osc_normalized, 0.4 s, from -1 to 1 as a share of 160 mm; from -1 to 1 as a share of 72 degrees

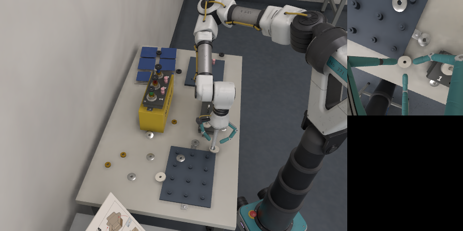R 299 -205 18, 5 7 -100, -59 -81 -8, 45, tips 0 -28 167, 25 14 167, -25 14 167. Base. Camera 743 461 1063, -25 -63 -74, -94 35 2

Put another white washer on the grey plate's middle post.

[-0.002, 0.022, -0.124, 0.057, -0.023, 0.001, 0.49, 0.000, 0.000, 0.000, 0.000, 0.000, 0.000, 0.000, 0.000, 0.000, 0.000, 0.000, 0.000]
